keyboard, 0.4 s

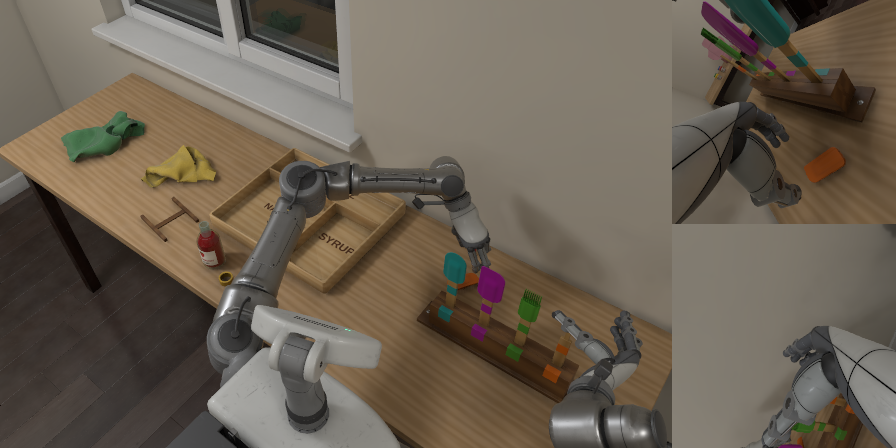R 387 873 607, -11 6 99, 94 32 8, 104, tips 9 -10 133, 25 112 135, 7 113 135, -11 113 131. L 273 1173 1018, 18 97 16, -41 -8 91, 64, tips 12 -10 134, 26 -91 135, 6 -91 136, -11 -44 72. Base. Camera 1285, -4 72 70, 100 5 0

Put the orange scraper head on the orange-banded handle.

L> a7 f53 k8 e2 j9
